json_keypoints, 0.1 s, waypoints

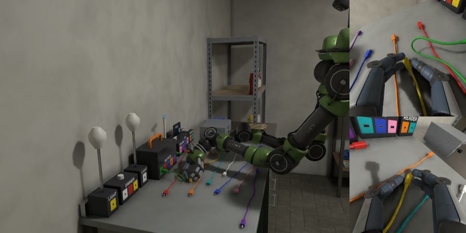R 632 -189 21, 58 -67 -46, -56 -74 37, 19, tips 0 -19 146, 12 18 147, -12 17 147. L 646 207 18, -5 88 -47, 93 -13 -35, 11, tips 0 15 145, 12 -14 147, -12 -14 147. Base. Camera 267 1322 526, 36 -91 -20, -93 -36 -4
{"right": {"points": [562.5, -108.4, 76.9, 643.1, -174.5, 14.3, 621.0, -203.5, 28.7], "thumb": [0.0, -18.7, 145.6], "index": [11.5, 17.5, 146.7], "middle": [-11.5, 17.5, 147.0]}, "left": {"points": [652.6, 101.6, 74.1, 660.6, 205.3, 12.2, 631.5, 209.4, 23.3], "thumb": [0.0, 14.6, 145.3], "index": [11.5, -13.7, 146.7], "middle": [-11.5, -14.2, 146.6]}, "base": [0.0, 0.0, 0.000]}

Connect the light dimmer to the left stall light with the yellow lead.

{"right": {"points": [561.4, -109.3, 72.0, 640.3, -178.0, 11.4, 624.1, -199.8, 22.0], "thumb": [0.0, -14.4, 145.5], "index": [11.5, 13.1, 146.6], "middle": [-11.5, 12.2, 146.9]}, "left": {"points": [652.0, 99.5, 70.6, 657.1, 204.0, 10.7, 636.2, 207.3, 18.9], "thumb": [0.0, 9.6, 145.3], "index": [11.5, -8.7, 146.7], "middle": [-11.5, -9.2, 146.6]}}
